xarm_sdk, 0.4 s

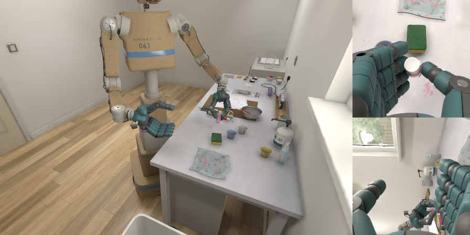R 588 -42 282, 48 88 -3, 0 -4 -100, 98, tips 0 -63 180, 43 61 183, 14 61 183, -14 61 183, -43 61 183. L 406 384 122, 62 -34 -71, -47 -88 0, 20, tips 0 31 179, 43 -15 183, 14 -15 183, -14 -15 183, -43 -15 183. Camera 1334 -271 750, -81 29 -51, 34 94 0
right.set_servo_cartesian([587.5, -42.2, 282.0, -91.9, -1.0, -28.6])
right.set_gripper_position(534)
right.move_thumb(0.0, -63.3, 180.1)
right.move_index(42.7, 60.6, 183.4)
right.move_middle(14.2, 60.6, 183.4)
right.move_ring(-14.2, 60.6, 183.4)
right.move_little(-42.7, 60.6, 183.4)
left.set_servo_cartesian([405.6, 384.4, 122.0, 179.7, -45.1, -27.9])
left.set_gripper_position(110)
left.move_thumb(0.0, 30.8, 179.4)
left.move_index(42.7, -15.3, 183.4)
left.move_middle(14.2, -15.2, 183.4)
left.move_ring(-14.2, -15.3, 183.4)
left.move_little(-42.7, -15.2, 183.4)

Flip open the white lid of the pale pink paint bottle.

right.set_servo_cartesian([588.4, -42.5, 281.5, -91.9, -0.9, -28.7])
right.set_gripper_position(538)
right.move_thumb(0.0, -63.7, 179.6)
right.move_index(42.7, 61.3, 183.6)
right.move_middle(14.2, 61.3, 183.6)
right.move_ring(-14.2, 61.3, 183.6)
right.move_little(-42.7, 61.3, 183.6)
left.set_servo_cartesian([456.0, 322.8, 179.7, 179.2, -45.3, -31.5])
left.set_gripper_position(30)
left.move_thumb(0.0, 9.7, 172.6)
left.move_index(42.7, -5.9, 179.9)
left.move_middle(14.2, -5.9, 179.9)
left.move_ring(-14.2, -6.0, 179.9)
left.move_little(-42.7, -5.9, 179.9)
